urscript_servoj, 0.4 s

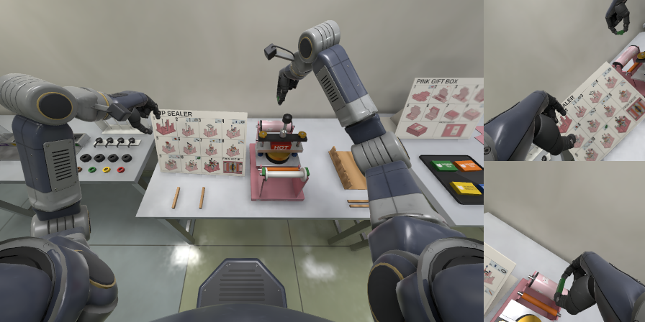R joints 20 81 -48 65 45 -88 31, 666 -140 1082, -1 10 -99, 100 -1 -1, 16, tips 15 24 124, 15 66 126, 7 45 63, -10 43 56, -22 42 51. L joints 55 60 -36 112 56 -95 8, 500 270 1097, 25 -7 -97, -93 25 -26, 25, tips 15 -19 124, 15 -75 126, 6 -43 74, -10 -40 66, -21 -39 59. Torso joints 559. Base. Head 0 52. Camera 109 0 1413, 61 0 -79, 0 -100 0
servoj([0.3513, 1.4151, -0.8376, 1.1384, 0.7908, -1.5376, 0.5430]) # right
rq_move(211) # right
set_thumb([0.015, 0.024, 0.124]) # right
set_index([0.015, 0.066, 0.126]) # right
set_middle([0.007, 0.045, 0.063]) # right
set_ring([-0.010, 0.043, 0.056]) # right
set_little([-0.022, 0.042, 0.051]) # right
servoj([0.9584, 1.0427, -0.6336, 1.9598, 0.9852, -1.6638, 0.1423]) # left
rq_move(189) # left
set_thumb([0.015, -0.019, 0.124]) # left
set_index([0.015, -0.075, 0.126]) # left
set_middle([0.006, -0.043, 0.074]) # left
set_ring([-0.010, -0.040, 0.066]) # left
set_little([-0.021, -0.039, 0.059]) # left
set_torso([0.559])
set_base([0.000, 0.000, 0.0000])
set_head([0.0002, 0.9079])

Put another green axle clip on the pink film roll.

servoj([0.1622, 1.4401, -0.8612, 0.9094, 0.7229, -1.4121, 0.5657]) # right
rq_move(251) # right
set_thumb([0.016, 0.033, 0.122]) # right
set_index([0.017, 0.055, 0.122]) # right
set_ring([-0.010, 0.044, 0.055]) # right
servoj([0.9577, 1.0433, -0.6334, 1.9600, 0.9856, -1.6643, 0.1434]) # left
set_middle([0.006, -0.044, 0.074]) # left
set_ring([-0.010, -0.040, 0.065]) # left
set_little([-0.021, -0.039, 0.060]) # left
set_base([0.000, 0.000, -0.0001])
set_head([-0.0027, 0.9062])
